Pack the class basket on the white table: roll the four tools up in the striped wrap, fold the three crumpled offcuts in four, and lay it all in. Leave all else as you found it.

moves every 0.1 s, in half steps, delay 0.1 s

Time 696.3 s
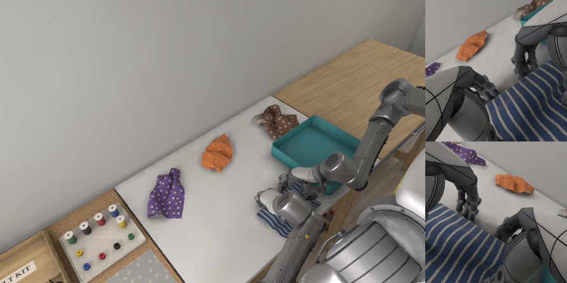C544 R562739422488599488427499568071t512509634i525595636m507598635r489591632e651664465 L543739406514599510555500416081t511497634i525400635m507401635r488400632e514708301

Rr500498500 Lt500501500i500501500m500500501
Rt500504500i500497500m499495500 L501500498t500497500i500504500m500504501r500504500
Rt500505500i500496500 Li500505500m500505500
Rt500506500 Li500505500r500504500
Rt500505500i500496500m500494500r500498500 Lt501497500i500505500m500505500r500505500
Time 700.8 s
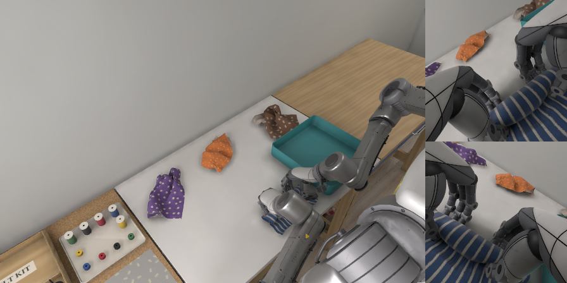C544 R562739422488599488427500568025t515531634i525572635m507572635r488568631e651664465 L544739406514598510555500416026t514475635i525431634m506434636r489437631e514708302

Rt500505499 Lt501489498
Rt500505499 Lt501489498
Rt500505499 Lt501489498
Rt500505499 Lt501489498
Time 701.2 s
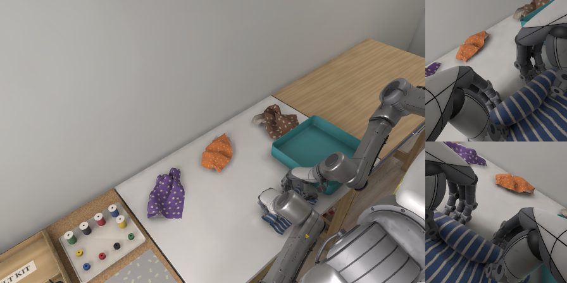C544 R562739422488599488427500568025t515531634i525572635m507572635r488568631e651664465 L544739406514598510555500416026t514475635i525431635m506434636r489437631e514708302

Rt500505499 Lt501489498
Rt500505499 Lt501489498
Rt500505499 Lt501489498
Rt500505499 Lt501489498
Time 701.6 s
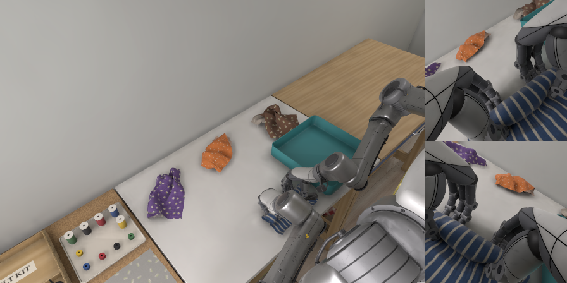C544 R562739422488599488427500568025t515531634i525572635m507572635r488568631e651664465 L544739406514598510555500416026t514475635i525431635m506434636r489437631e514708302

Rt500505499 Lt501489498
Rt500505499 Lt501489498
Rt500505499 Lt501489498
Rt500505499 Lt501489498
Rt500505499 Lt501489498
Rt500505499 Lt501489498
Rt500505499 Lt501489498
Rt500505499 Lt501489498
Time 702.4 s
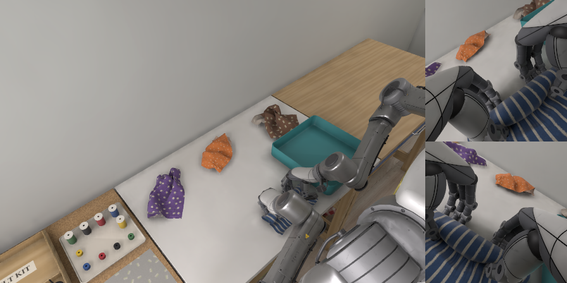C544 R562739422488599488427500568025t515531634i525572635m507572635r488568631e651664465 L544739406514598510555500416026t514475635i525431635m506434636r489437631e514708302

Rt500505499 Lt501489498
Rt500505499 Lt501489498
Rt500505499 Lt501489498
Rt500505499 Lt501489498
